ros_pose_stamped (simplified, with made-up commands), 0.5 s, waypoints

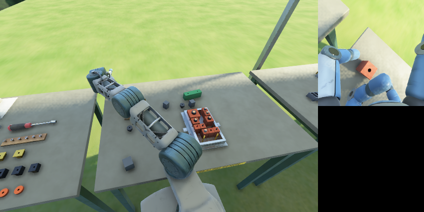R 817 307 44, 59 -5 -81, -8 -100 0, 72, tips 0 -45 157, 129 0 134, 0 45 158, 24 0 99. Base. Camera 19 148 652, 69 -14 -71, -20 -98 0
pose: {position: {x: 0.8172, y: 0.3072, z: 0.0441}, orientation: {x: 0.951, y: -0.036, z: 0.308, w: 0.013}}
gripper: {position: 0.0716}
thumb: {thumb_x: 0.0000, thumb_y: -0.0454, thumb_z: 0.1570}
index: {index_x: 0.1285, index_y: 0.0000, index_z: 0.1336}
middle: {middle_x: 0.0000, middle_y: 0.0453, middle_z: 0.1578}
ring: {ring_x: 0.0235, ring_y: 0.0000, ring_z: 0.0987}
base: {forward: 0.0000, left: 0.0000, turn_left: 0.000}

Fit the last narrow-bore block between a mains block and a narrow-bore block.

gripper: {position: 0.0507}
thumb: {thumb_x: 0.0000, thumb_y: -0.0298, thumb_z: 0.1598}
index: {index_x: 0.1279, index_y: 0.0000, index_z: 0.1332}
middle: {middle_x: 0.0000, middle_y: 0.0358, middle_z: 0.1600}
ring: {ring_x: 0.0235, ring_y: 0.0000, ring_z: 0.0985}
base: {forward: 0.0000, left: 0.0000, turn_left: 0.001}
